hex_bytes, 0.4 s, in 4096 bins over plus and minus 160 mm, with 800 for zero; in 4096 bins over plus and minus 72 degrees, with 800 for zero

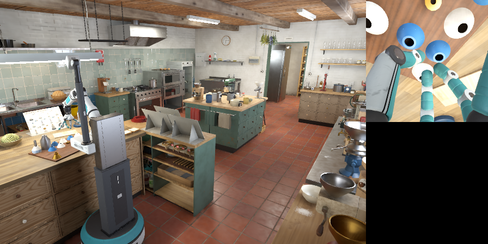R -1230 800 2416, -2 100 2, -66 -3 75, 20, tips 0 -18 147, 113 -37 129, 11 14 147, -10 14 147, -112 -37 129. Base. Camera 975, 0 30 96, 100 0 0

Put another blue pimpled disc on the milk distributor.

5E4851B5A8267FC7EFE0A800800800800800800800800800800800800800800800800800800
